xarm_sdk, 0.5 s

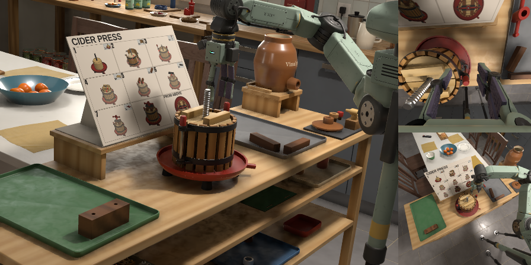R 618 235 211, 1 0 -100, 13 -99 0, 55. Base. Camera -631 1433 657, 70 -64 -31, -65 -75 8
arm.set_servo_cartesian([618.1, 235.1, 210.6, -179.9, -0.3, 7.7])
arm.set_gripper_position(386)
base.move(0.0, 0.0, 0.0)

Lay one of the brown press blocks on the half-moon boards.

arm.set_servo_cartesian([642.3, 101.2, 166.0, -180.2, 0.0, -0.1])
base.move(-0.1, 0.3, 0.0)
